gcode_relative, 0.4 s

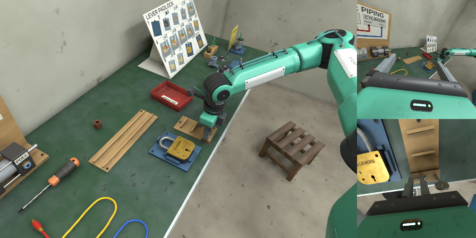R 388 -489 34, -1 0 -100, -28 -96 0, 18. L 506 68 316, 42 -90 -7, -89 -43 15, 110. Base. Camera 410 115 675, 10 -71 -70, -98 -21 7

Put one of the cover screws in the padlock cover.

T1 G91 G1 X0.6 Y0.4 Z0.1 A0.2 B0.0 C0.0 S0.5
